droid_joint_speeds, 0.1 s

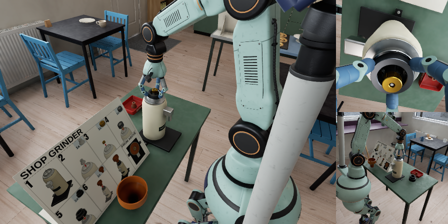R joints 15 5 112 2 55 0, 381 -107 259, -1 0 -100, 96 -28 0, 52, tips 0 -34 146, 30 17 146, -30 18 146. Torso joints 259. Base. Camera 35 508 742, 32 -70 -64, -89 -46 6

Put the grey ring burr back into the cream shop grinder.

[0.00, -0.04, -0.04, 0.00, 0.07, 0.00, 0.60, 0.000, -0.029, 0.001, 0.023, 0.012, 0.001, -0.023, 0.012, 0.001, 0.000, 0.000, 0.000, 0.00]
